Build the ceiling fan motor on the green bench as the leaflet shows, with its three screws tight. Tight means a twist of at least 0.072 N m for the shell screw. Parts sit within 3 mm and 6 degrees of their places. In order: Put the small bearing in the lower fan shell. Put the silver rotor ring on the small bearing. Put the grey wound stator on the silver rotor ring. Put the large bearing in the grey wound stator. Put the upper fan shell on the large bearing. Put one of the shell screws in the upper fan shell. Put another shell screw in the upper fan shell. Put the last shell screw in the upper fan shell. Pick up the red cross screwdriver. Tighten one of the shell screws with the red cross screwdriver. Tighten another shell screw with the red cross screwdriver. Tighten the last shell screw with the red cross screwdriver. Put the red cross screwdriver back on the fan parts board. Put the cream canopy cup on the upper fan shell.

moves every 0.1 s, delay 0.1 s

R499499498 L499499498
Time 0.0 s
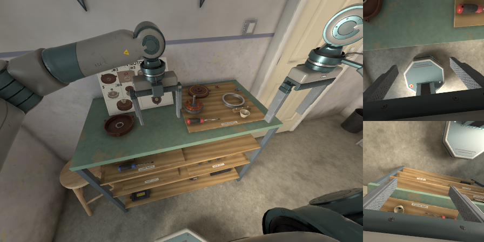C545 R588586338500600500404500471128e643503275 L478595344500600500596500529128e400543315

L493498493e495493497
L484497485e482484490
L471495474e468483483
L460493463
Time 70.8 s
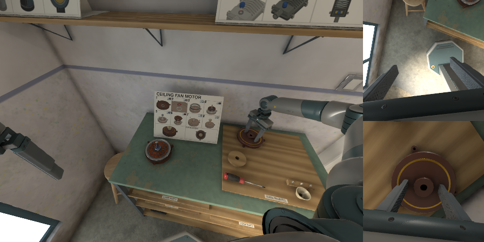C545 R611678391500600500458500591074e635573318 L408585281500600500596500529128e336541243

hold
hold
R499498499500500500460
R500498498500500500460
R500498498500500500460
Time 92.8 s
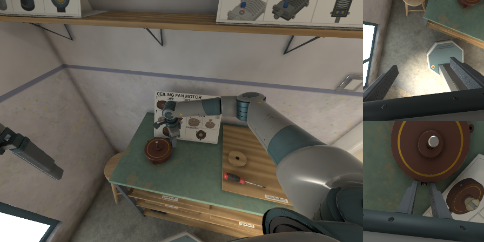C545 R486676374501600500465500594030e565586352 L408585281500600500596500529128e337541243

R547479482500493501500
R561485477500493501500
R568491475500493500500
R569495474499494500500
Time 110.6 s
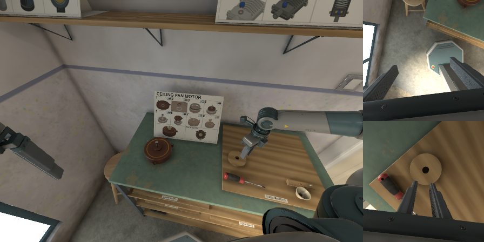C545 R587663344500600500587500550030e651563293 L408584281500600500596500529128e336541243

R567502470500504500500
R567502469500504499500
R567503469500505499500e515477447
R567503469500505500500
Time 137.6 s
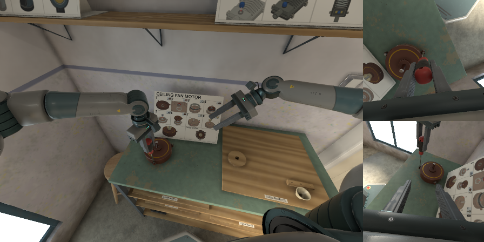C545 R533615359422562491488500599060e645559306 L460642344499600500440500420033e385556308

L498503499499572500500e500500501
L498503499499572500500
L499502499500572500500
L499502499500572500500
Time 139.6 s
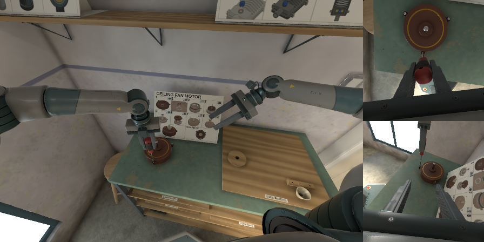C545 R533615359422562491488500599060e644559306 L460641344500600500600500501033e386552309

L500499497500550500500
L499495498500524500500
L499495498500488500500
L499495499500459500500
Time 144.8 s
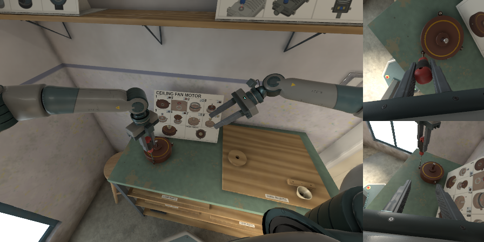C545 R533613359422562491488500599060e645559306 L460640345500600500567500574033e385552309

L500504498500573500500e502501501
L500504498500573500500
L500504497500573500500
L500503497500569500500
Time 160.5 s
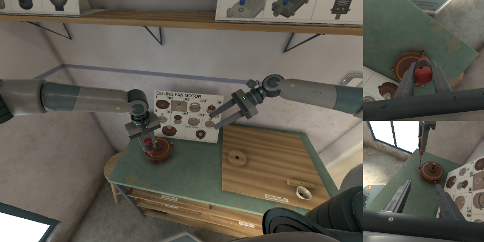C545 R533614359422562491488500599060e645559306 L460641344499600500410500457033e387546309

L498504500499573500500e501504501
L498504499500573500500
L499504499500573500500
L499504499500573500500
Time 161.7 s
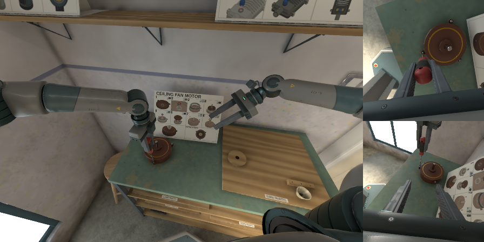C545 R533614359422562491488500599060e644559306 L460642345500600500542500591033e387548309

L500504498500573500500e501504501
L500504498500573500500
L500504498500573500500
L500504498500573500500
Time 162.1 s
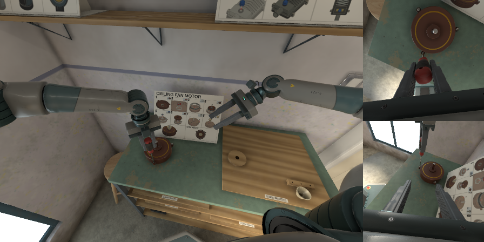C545 R533614359422562491488500599060e644559306 L460642344500600500595500532033e387548309

L500503497500570500500
L499500497500551500500
L499497498500525500500
L499496498500489500500e501495500
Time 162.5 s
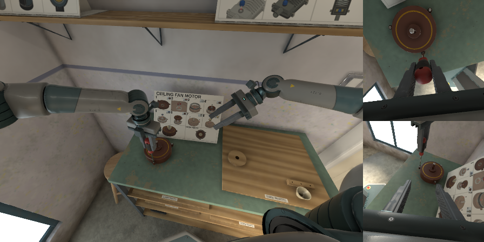C545 R533614359422562491488500599060e644559306 L460642344500600500591500458033e387549309

L499496499500459500500
L499497499500440500500
L499498499500432500500
L499499499500429500500e502498501
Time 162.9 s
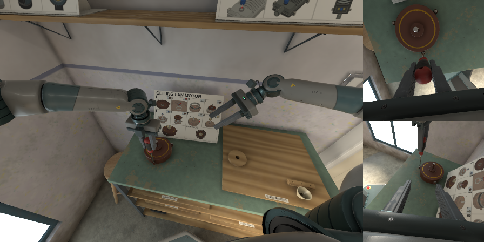C545 R533614359422562491488500599060e645559305 L460640344500600500599500486033e387547309

L498499499500428500500
L498499499501428500500
L498499499501428500500
L498499499501429499500
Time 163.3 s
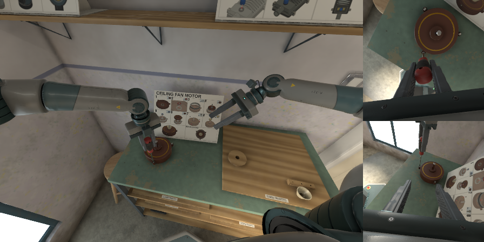C545 R533614359422562491488500599060e645559305 L460641344499600500578501562033e387547309

L499499499501429499500e500499500
L499499498500428499500
L499499498500428500500
L499499498500428500500e502498501
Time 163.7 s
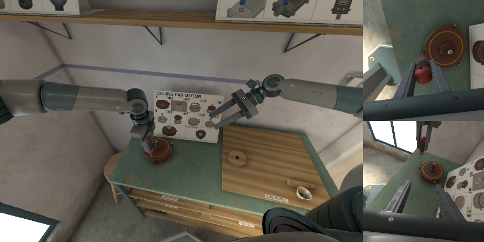C545 R533614359422562491488500599060e645559305 L460641344500600500509500600033e387547309

L499499498500428500500
L499498498500428500500
L499499497500428500500e501496500
L499499497501429500500
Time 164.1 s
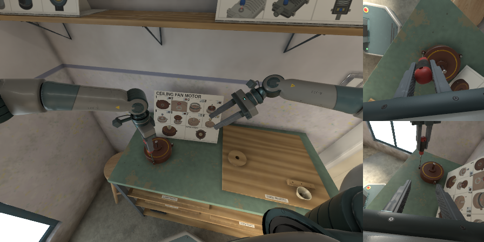C545 R533614359422562491488500599060e645559305 L460641344500600500434500575033e387546309

L499499497501429500500
L500499497500429500500
L500499498500428500500
L500499498500428500500e502497501
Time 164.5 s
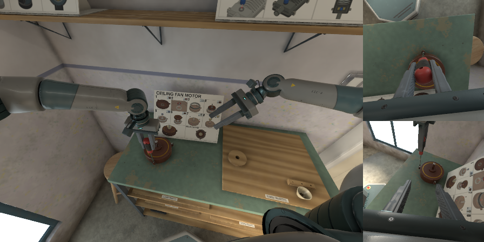C545 R533614359422562491488500599060e645559305 L459640343500600500400500504033e387544309

L500499498500428500500
L500498498500428500500
L500499499500432500500e504498502
L500503499500451500500
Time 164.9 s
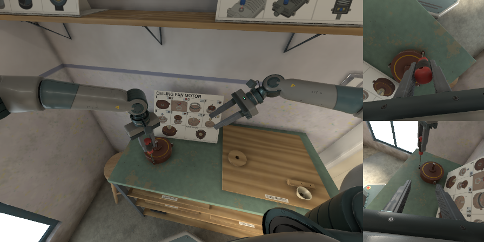C545 R533614359422562491488500599060e645559305 L460641343500600500429500430033e387544309

L500506499500473500500
L500506498
L499504498500497500500
L499504498
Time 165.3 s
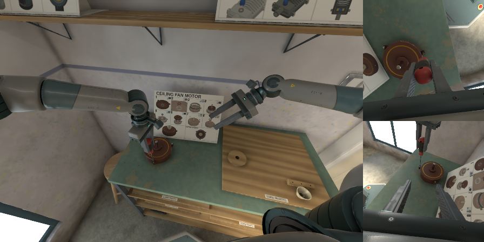C545 R533614359422562491488500599060e645559306 L460642344500600500465500406033e388544309

hold
hold
L499504498500523500500
L498504498500546500500
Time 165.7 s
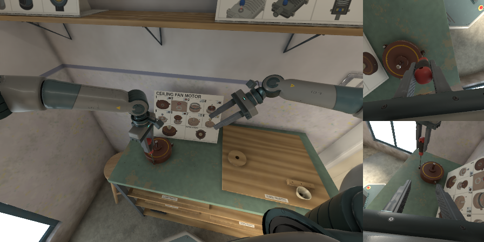C545 R533614359422562491488500599060e644559306 L460642344500600500465500406033e388544310

L498504498500564500500e499505500
L498504498500570500500e499505500
L498504499500572500500e501505501
L498504499500571500500e499505500
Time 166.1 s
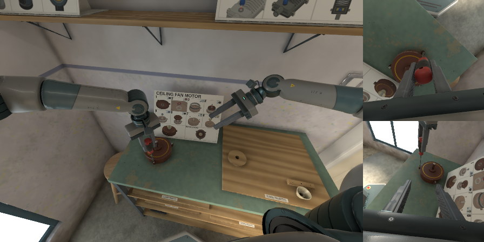C545 R533614359422562491488500599060e644559306 L460641344500600500414500448033e388544309

L498504499499564500500
L498504499500555500500
L498504499500549500500
L498504498500546500500
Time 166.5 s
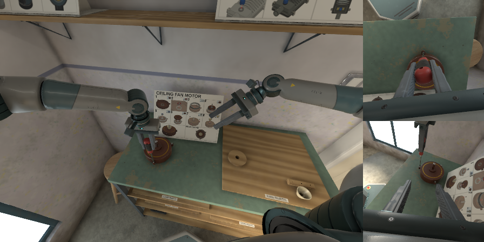C545 R533614359422562491488500599060e644559306 L459641344500600500401500515033e388544309

L499504499500545500500
L499504499500544500500
L499504499500544500500
L499503499500544500500e501503501
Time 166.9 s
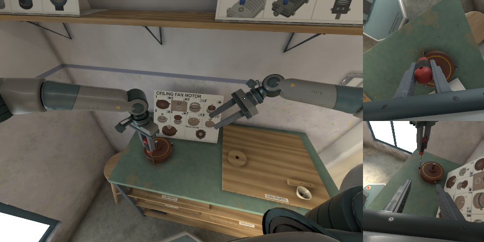C545 R533614359422562491488500599060e645559306 L459641344500600500420500561033e387545309

L499503498500544500500
L499503498500544500500
L500503498500544500500
L500503499500544500500
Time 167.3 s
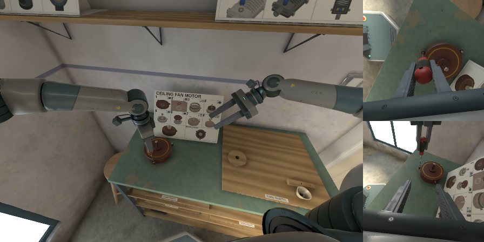C545 R533614359422562491488500599060e645559306 L459641344500600500458500591033e387546309

L500503499500544500500
L499503499500543500500e501503501
L499503498500536500500
L499503498500527500500
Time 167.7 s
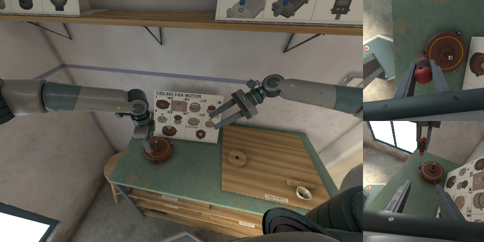C545 R533614359422562491488500599060e645559306 L460642344500600500504500600033e387547309

L499499499500496500500
hold
hold
hold
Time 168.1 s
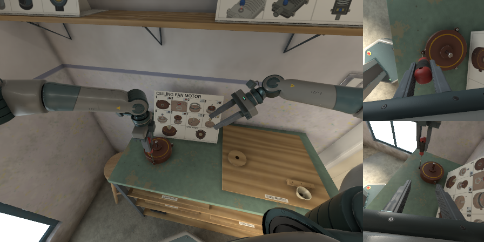C545 R533614359422562491488500599060e645559306 L460642344500600500506500600033e387547309

hold
L500499498501504500500
L500497498500508500500
L500492499500508500500
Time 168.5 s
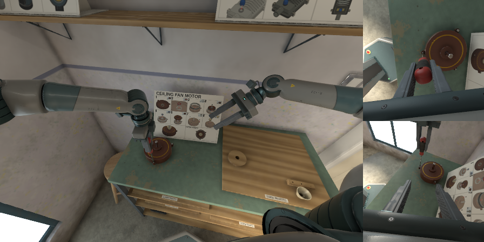C545 R533614359422562491488500599060e645559305 L460642344500600500507500600033e387547309

L499486499
L499482500500500500500
L498480501500495500500
L496481507500489500500
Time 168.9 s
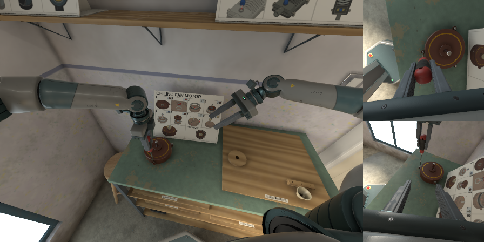C545 R533614359422562491488500599060e645559305 L460638344500600500512500599033e387545309

L494484514500484500500
L490487523500480500500
L487490531501478500500
L483492540501477500500
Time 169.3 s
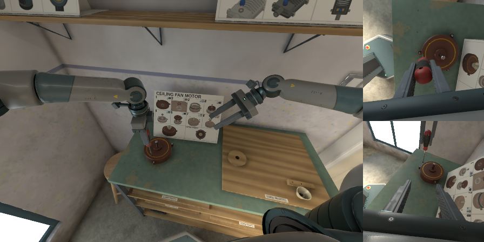C545 R533614359422562491488500599060e645559305 L458633350500600500494500600033e387542308

L481495547501477500500
L480499551501477500500e516505509
L480502550501477500500
L482506545501477500500
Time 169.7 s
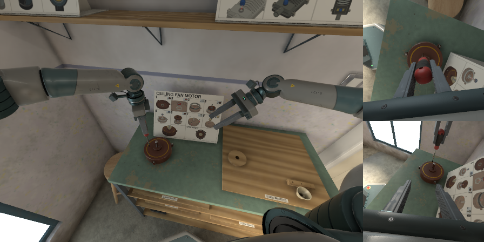C545 R533614359422562491488500599060e645559305 L452632365500600499468501595033e390543310

L484508537501477500500
L488511527501478501500
L491513518501479501500
L495512510501483501500
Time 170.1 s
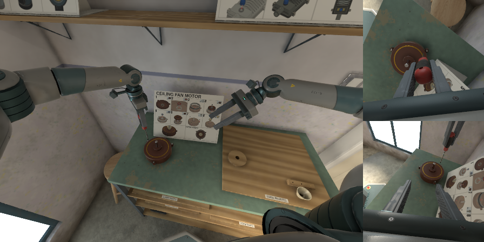C545 R533614359422562491488500599060e645559305 L447635378500600499445501583033e395546313

L497510504501484500500
L498506500501470500500
L499502498501452500500
L499500498501437500500
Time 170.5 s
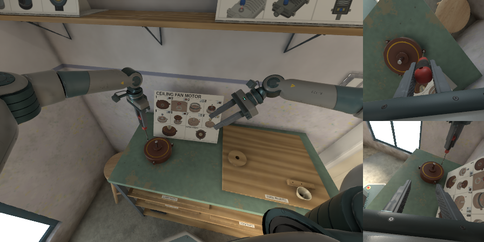C545 R533614359422562491488500599060e645559305 L447638380499600500425500566033e397549314

L500499498500431500500
L500499497500428500500e508493503
L500499497500428500500
L500498498501428500500
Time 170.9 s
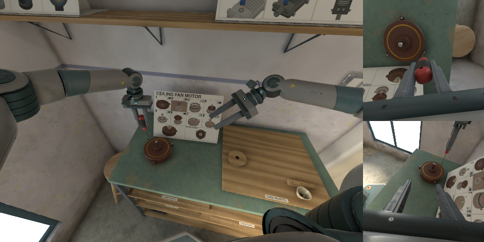C545 R533614359422562491488500599060e645559305 L447638379499600499400499494033e397547314

L500498498500428500500
L500498498500427500500
L500499498500427500500
L501499498500427500500
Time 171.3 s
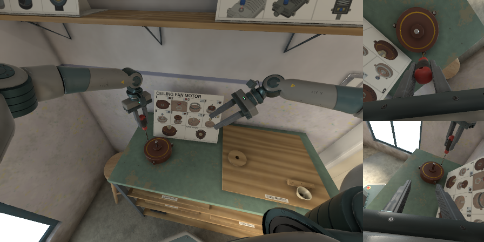C545 R533614359422562491488500599060e645559305 L447638379500600499436499423033e398544314

L501499498500431500500
L500498498500451500500
L499498499500473500500
hold
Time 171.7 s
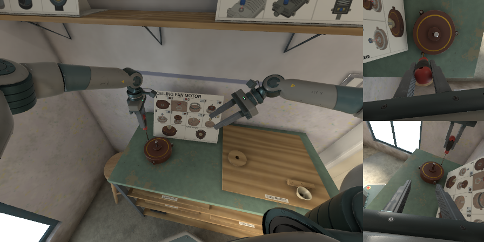C545 R533614359422562491488500599060e645559305 L447638379500600499501499400033e400541314

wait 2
L500499498
L499501498
L497503499
L495506499
